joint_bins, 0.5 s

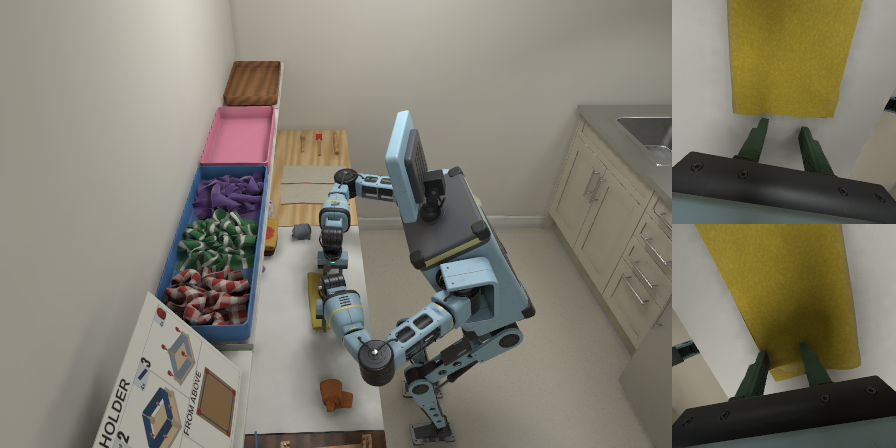R joints 117 30 -93 113 84 -86 -4, 445 -92 26, -2 1 -100, 100 -6 -2, 43. L joints 110 39 -84 115 80 -92 -17, 456 145 27, -1 0 -100, -100 4 1, 43. Torso joints 316. Base. Camera 518 1239 1348, -5 -78 -62, -100 5 2

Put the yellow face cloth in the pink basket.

128 128 128 128 128 128 128 99 131 124 132 133 133 122 146 99 128 128 128 128
